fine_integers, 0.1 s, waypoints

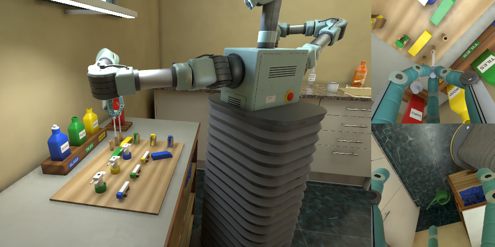R 306 -388 312, 0 0 -100, 0 100 0, 142, tips 0 -82 147, 71 41 147, -71 41 147. L 405 501 169, 0 -1 -100, -51 86 0, 9, tips 0 11 146, 11 -6 147, -12 -7 147. Base. Camera -569 703 494, 80 -48 -36, -51 -86 2
30609,-38793,31170,-19,-31413,-18,14210,0,-8182,14668,7069,4080,14674,-7070,4081,14674,40478,50053,16942,8238,-30306,81,931,0,1113,14626,1142,-590,14710,-1204,-711,14698,0,0,0

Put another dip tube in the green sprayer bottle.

30556,-38709,31215,-20,-31424,-22,14210,0,-8180,14669,7068,4079,14675,-7068,4079,14675,40467,50086,16906,8239,-30304,63,0,0,46,14079,-365,190,13748,181,168,13826,-2,-30,-4
